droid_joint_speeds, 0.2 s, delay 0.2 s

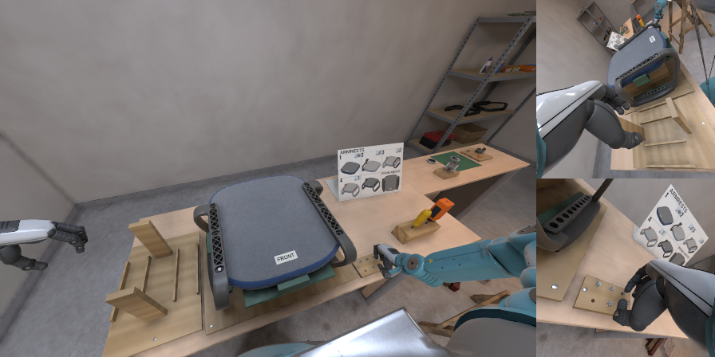R joints 35 71 -107 78 -39 -26 153, 274 -543 53, 0 0 -100, 93 -38 0, 8, tips 17 30 106, 18 64 108, 7 44 74. L joints 70 76 -72 94 116 -65 -58, 424 371 386, 0 0 -100, -39 92 0, 50, tips 15 -14 124, 21 -79 125, 4 -79 125. Torso joints 495. Base. Head -17 41. Camera 102 -25 788, 72 -22 -66, -30 -95 0

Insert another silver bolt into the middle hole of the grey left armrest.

[-0.24, -0.30, 0.15, -0.46, -0.33, 0.03, 0.37, 0.91, 0.000, 0.000, 0.000, 0.000, 0.000, 0.000, 0.000, 0.000, 0.000, 0.00, 0.01, 0.00, 0.01, 0.00, 0.00, 0.00, 0.48, 0.000, 0.000, 0.000, 0.000, 0.000, 0.000, 0.000, 0.000, 0.000, 0.000, 0.000, 0.000, 0.00, 0.00, 0.00]
